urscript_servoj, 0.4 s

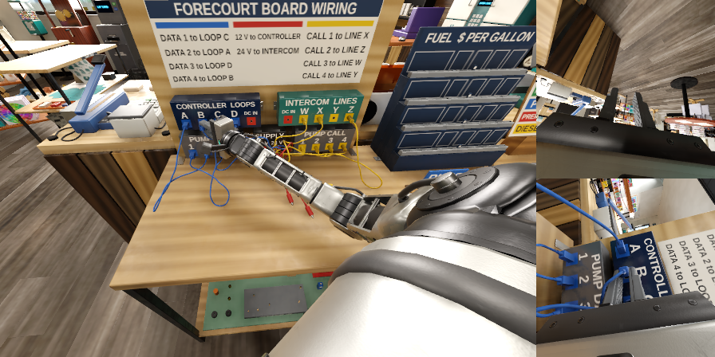R joints 26 30 -21 89 -1 -17 126, 659 -258 175, 99 14 0, 0 -1 100, 13. L joints 69 84 -55 129 68 -74 47, 444 329 243, 65 0 -76, 0 100 0, 27. Torso joints 444. Base. Head -40 43. Camera 102 -53 472, 56 -47 -68, -64 -77 0
servoj([0.4492, 0.5176, -0.3583, 1.5613, -0.0123, -0.3000, 2.1957]) # right
rq_move(225) # right
servoj([1.1968, 1.4597, -0.9627, 2.2552, 1.1889, -1.2829, 0.8154]) # left
rq_move(193) # left
set_torso([0.444])
set_base([0.000, 0.000, 0.0000])
set_head([-0.6959, 0.7504])

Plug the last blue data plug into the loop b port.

servoj([0.4521, 0.5158, -0.3671, 1.5656, -0.0703, -0.3160, 2.2474]) # right
rq_move(240) # right
servoj([1.1974, 1.4590, -0.9624, 2.2537, 1.1898, -1.2835, 0.8144]) # left
set_head([-0.6945, 0.7505])
